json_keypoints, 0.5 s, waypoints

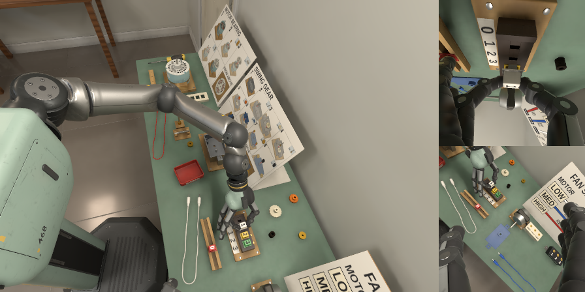R 466 -188 1187, 54 42 -73, 83 -44 36, 126, tips 0 -75 145, 23 74 147, 0 74 147, -23 74 147. L 596 29 879, 16 -57 -81, 97 25 1, 15, tips 0 17 144, 23 -78 145, 0 -16 146, -23 -82 143. Base. Camera 466 -182 1689, 6 54 -84, 100 -3 5
{"right": {"points": [401.7, -238.4, 1274.9, 405.8, -156.1, 1161.2, 526.5, -220.0, 1213.0], "thumb": [0.0, -75.3, 145.1], "index": [23.0, 73.6, 146.7], "middle": [0.0, 73.6, 146.7], "ring": [-23.0, 73.6, 146.7]}, "left": {"points": [577.2, 97.2, 975.6, 613.4, 33.1, 879.1, 579.3, 24.3, 878.7], "thumb": [0.0, 16.8, 144.0], "index": [23.0, -78.5, 145.1], "middle": [0.0, -16.1, 145.9], "ring": [-23.0, -82.5, 143.5]}, "base": [0.0, 0.0, 0.000]}

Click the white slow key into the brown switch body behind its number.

{"right": {"points": [401.9, -238.1, 1275.0, 405.9, -155.9, 1161.1, 526.6, -219.7, 1213.0]}, "left": {"points": [582.1, 98.5, 968.2, 607.4, 31.0, 871.8, 587.7, 26.2, 872.1], "thumb": [0.0, -6.5, 132.1], "index": [23.0, -78.1, 145.2], "middle": [0.0, 20.9, 123.9], "ring": [-23.0, -82.3, 143.6]}, "base": [0.0, 0.1, 0.000]}
